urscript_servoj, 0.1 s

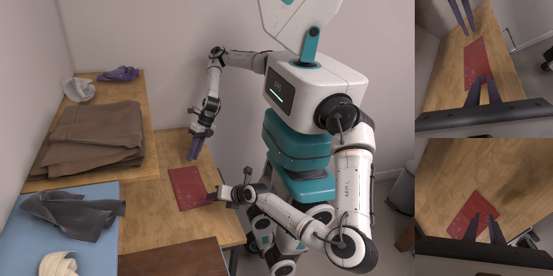R joints 81 58 -115 127 -135 55 137, 404 -190 834, 34 17 -92, -72 -58 -38, 26. L joints 34 55 -81 123 -153 31 -16, 362 46 813, 37 -65 -67, -89 -4 -45, 18. Torso joints 402. Base. Camera 546 756 1575, -18 -81 -55, -98 20 3
servoj([1.4223, 1.0169, -2.0003, 2.2220, -2.3530, 0.9524, 2.3923]) # right
rq_move(203) # right
servoj([0.5941, 0.9546, -1.4091, 2.1505, -2.6778, 0.5342, -0.2788]) # left
rq_move(219) # left
set_torso([0.402])
set_base([0.000, 0.000, 0.0000])

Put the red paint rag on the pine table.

servoj([1.4705, 0.9477, -2.0056, 2.1961, -2.2559, 0.9821, 2.2446]) # right
rq_move(197) # right
servoj([0.6260, 1.0182, -1.4252, 2.1924, -2.6164, 0.5005, -0.3016]) # left
rq_move(209) # left
set_base([0.000, 0.000, -0.0002])
